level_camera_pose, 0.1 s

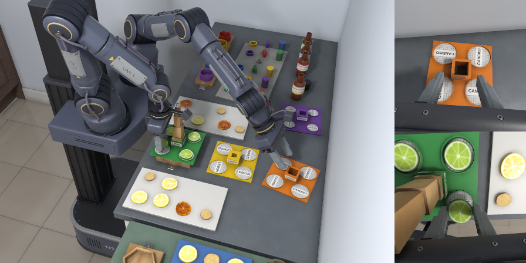R -100 946 921, 0 100 0, -23 0 -97, 41. L 292 955 861, 55 79 -29, -47 0 -88, 54. Camera 1876, 1 70 72, 100 -2 0
R475736480500600500477500403041 L573739465555579471453500412054

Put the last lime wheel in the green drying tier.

R475736480500600500477500403038
